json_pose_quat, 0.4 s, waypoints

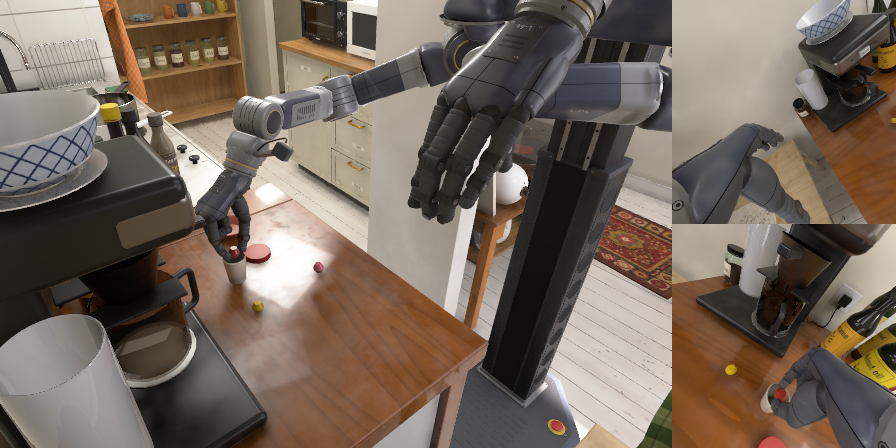R 644 -232 988, -1 17 -98, 100 8 0, 7, tips 15 31 124, 15 61 126, 7 45 63, -10 43 56, -22 42 51. L 563 165 1269, 0 0 -100, -100 0 0, 96, tips 15 12 123, 21 -106 124, 4 -106 125, -13 -107 122, -28 -104 102. Camera 881 381 1462, -51 -66 -56, -79 61 -1
{"right": {"position": [0.644, -0.232, 0.988], "rotation": [0.064, -0.674, -0.733, -0.060], "gripper": 0.007, "thumb": [0.015, 0.031, 0.124], "index": [0.015, 0.061, 0.126], "middle": [0.007, 0.045, 0.063], "ring": [-0.010, 0.043, 0.056], "little": [-0.022, 0.042, 0.051]}, "left": {"position": [0.563, 0.165, 1.269], "rotation": [0.000, 0.707, -0.707, -0.002], "gripper": 0.096, "thumb": [0.015, 0.012, 0.123], "index": [0.021, -0.106, 0.124], "middle": [0.004, -0.106, 0.125], "ring": [-0.013, -0.107, 0.122], "little": [-0.028, -0.104, 0.102]}}

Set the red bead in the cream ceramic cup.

{"right": {"position": [0.644, -0.229, 0.995], "rotation": [0.064, -0.669, -0.738, -0.063], "gripper": 0.014, "thumb": [0.015, 0.025, 0.124], "index": [0.016, 0.067, 0.126], "ring": [-0.011, 0.043, 0.056], "little": [-0.021, 0.041, 0.052]}, "left": {"rotation": [0.000, 0.707, -0.707, -0.001]}}
